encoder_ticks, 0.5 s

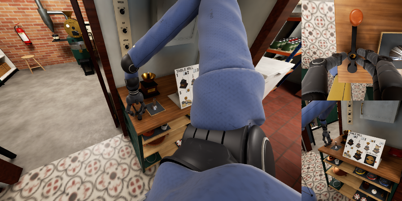R joints -37 135 21 134 -50 9 -91, 539 -364 30, -1 -1 -100, -33 -94 1, 27, tips 0 -26 176, 15 24 177, -15 24 177. Torso joints 601. Base. Head -46 40. Camera 114 -68 576, 53 -55 -65, -72 -70 0
1631,3579,2285,3575,1480,2149,1017,27,0,-26,176,15,24,177,-15,24,177,601,0,0,2048,1525,2502

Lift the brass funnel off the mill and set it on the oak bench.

1652,3579,2286,3578,1472,2167,1018,84,0,-57,177,15,56,178,-15,55,178,601,0,0,2048,1525,2502
